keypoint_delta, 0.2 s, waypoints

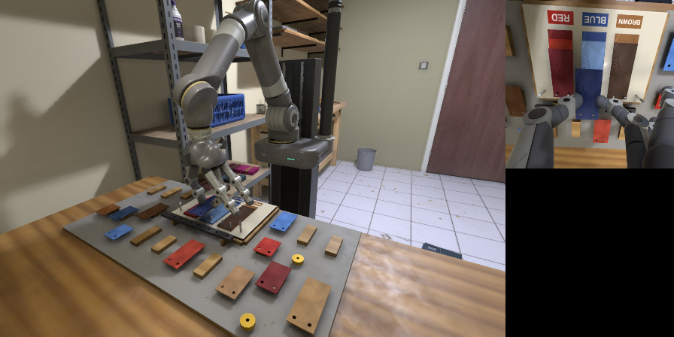R -136 314 606, 1 100 2, 85 0 -53, 24, tips 0 -25 176, 30 121 160, 0 22 178, -30 120 161. Base. Camera 408, -1 35 94, 100 3 0

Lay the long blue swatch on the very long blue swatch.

R518507518506501502499500506t500501499i500501499m500499500r500503498 B500500500
